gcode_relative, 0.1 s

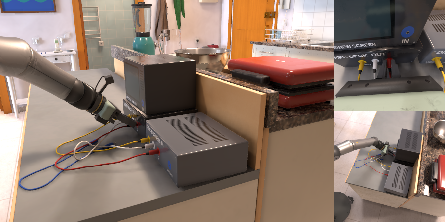R 587 -582 45, 1 -79 -61, -100 -1 0, 11. Base. Camera -258 -346 370, 87 -38 -31, -41 -91 -2

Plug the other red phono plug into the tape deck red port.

G91 G1 X-0.9 Y0.4 Z-0.2 A-0.1 B-0.1 C0.1 S23.1
